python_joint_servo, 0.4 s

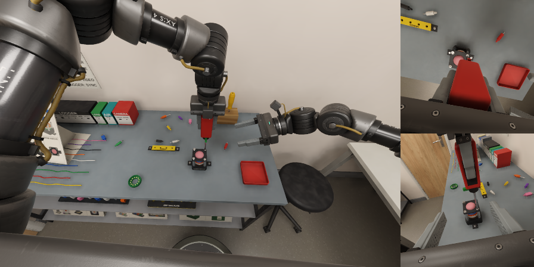R joints 75 51 -89 105 -26 29 -119, 501 -114 1085, -3 93 -38, 100 4 0, 78. L joints 120 -4 -124 90 -55 30 7, 517 11 1105, -1 1 -100, 4 -100 -1, 42. Torso joints 827. Base. Camera 125 6 1519, 65 5 -76, 7 -100 0
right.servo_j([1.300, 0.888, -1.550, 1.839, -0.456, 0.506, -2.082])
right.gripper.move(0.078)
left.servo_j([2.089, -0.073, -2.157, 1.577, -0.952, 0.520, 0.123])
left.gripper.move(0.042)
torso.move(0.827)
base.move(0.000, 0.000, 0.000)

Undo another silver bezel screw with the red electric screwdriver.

right.servo_j([1.302, 0.884, -1.551, 1.830, -0.457, 0.512, -2.082])
left.servo_j([2.072, -0.072, -2.163, 1.573, -0.943, 0.509, 0.120])
left.gripper.move(0.032)
